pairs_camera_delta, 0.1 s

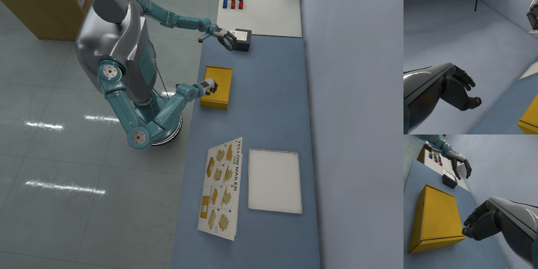R 46 -227 1099, 26 21 94, 71 -70 -4, 5, tips 16 35 125, 21 54 126, 4 57 125. L 174 -497 1188, 65 69 33, -41 -4 91, 29, tips 15 -25 124, 21 -69 125, 4 -69 125. Base. Camera 1920, -3 -35 -93

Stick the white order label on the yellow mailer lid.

R: position x=+0 y=+0 z=+0 rotation rx=+0.0 ry=+0.0 rz=+0.1 grip=-5 thumb thumb_x=-1 thumb_y=+5 thumb_z=+0 index index_x=+0 index_y=-4 index_z=+0 middle middle_x=+0 middle_y=-5 middle_z=+0 | L: position x=+0 y=-1 z=+0 rotation rx=+0.0 ry=-0.1 rz=-0.2 thumb thumb_x=+0 thumb_y=+0 thumb_z=+0 index index_x=+0 index_y=+0 index_z=+0 middle middle_x=+0 middle_y=+0 middle_z=+0 | base forward=+0 left=+0 turn_left=+0.0
